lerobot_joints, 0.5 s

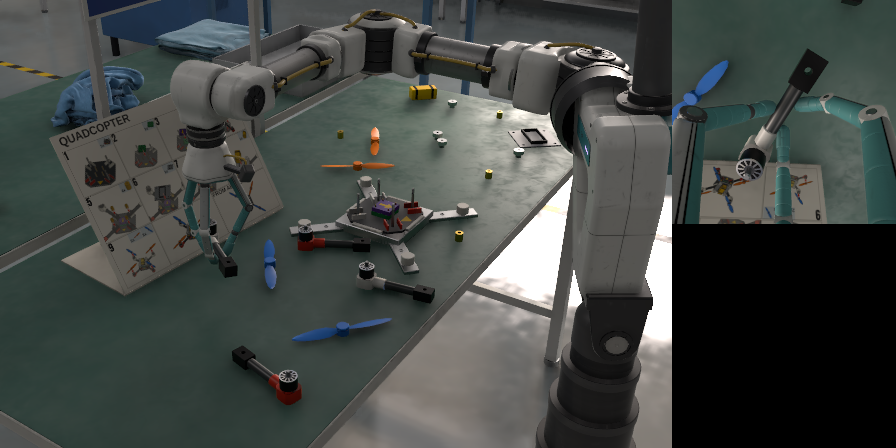R joints 98 28 -91 93 92 -90 33, 643 -72 113, 0 0 -100, 85 53 0, 24, tips 0 -16 199, 17 8 199, -17 9 199. Torso joints 294. Base. Camera 287 1059 817, 12 -87 -49, -99 -13 0
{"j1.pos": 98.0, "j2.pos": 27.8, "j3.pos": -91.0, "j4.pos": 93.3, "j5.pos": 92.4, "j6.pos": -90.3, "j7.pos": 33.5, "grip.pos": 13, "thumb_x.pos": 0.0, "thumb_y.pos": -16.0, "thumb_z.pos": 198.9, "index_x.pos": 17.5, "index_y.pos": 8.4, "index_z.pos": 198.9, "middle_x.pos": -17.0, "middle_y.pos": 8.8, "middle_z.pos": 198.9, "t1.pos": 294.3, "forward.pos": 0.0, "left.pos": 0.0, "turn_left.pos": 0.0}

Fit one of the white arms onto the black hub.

{"j1.pos": 98.5, "j2.pos": 51.1, "j3.pos": -91.0, "j4.pos": 113.5, "j5.pos": 93.0, "j6.pos": -91.2, "j7.pos": -6.5, "grip.pos": 5, "thumb_x.pos": 0.0, "thumb_y.pos": -10.2, "thumb_z.pos": 197.6, "index_x.pos": 15.5, "index_y.pos": 3.7, "index_z.pos": 197.7, "middle_x.pos": -15.4, "middle_y.pos": 4.6, "middle_z.pos": 197.8, "t1.pos": 294.4, "forward.pos": 0.0, "left.pos": 0.0, "turn_left.pos": 0.0}
